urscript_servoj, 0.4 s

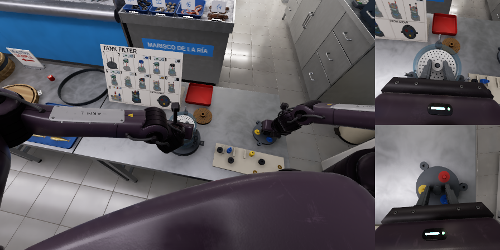R joints 83 88 -129 99 -30 -17 -56, 368 -514 26, 27 -15 -95, -48 -88 0, 38. L joints 85 11 -113 108 -42 -52 -38, 457 -103 162, 63 -33 -70, -47 -88 0, 27. Torso joints 877. Base. Head -17 58. Camera 121 -24 713, 50 -15 -85, -29 -96 0
servoj([1.4529, 1.5428, -2.2491, 1.7313, -0.5191, -0.2988, -0.9835]) # right
rq_move(167) # right
servoj([1.4766, 0.1989, -1.9712, 1.8796, -0.7250, -0.9099, -0.6663]) # left
rq_move(192) # left
set_torso([0.877])
set_base([0.000, 0.000, 0.0000])
set_head([-0.2955, 1.0176])

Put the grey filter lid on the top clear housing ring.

servoj([1.4511, 1.5495, -2.2493, 1.7362, -0.5097, -0.3022, -0.9888]) # right
rq_move(230) # right
servoj([1.4770, 0.1993, -1.9704, 1.8803, -0.7262, -0.9103, -0.6651]) # left
rq_move(211) # left
set_base([0.000, 0.000, 0.0005])
